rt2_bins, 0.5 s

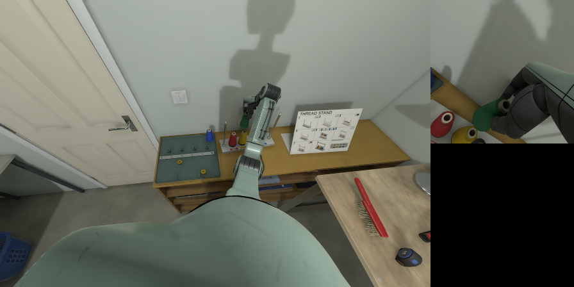R 777 123 262, 0 0 -100, 81 59 0, 19, tips 20 30 149, 20 82 150, 8 54 76, -14 51 67. Base. Head 24 54. Camera 97 30 865, 54 24 -81, 41 -91 0

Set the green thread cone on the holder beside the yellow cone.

0 139 75 99 127 128 127 246 128 128 128 128 128 128 128 128 128 128 128 128 128 128 128 128 128
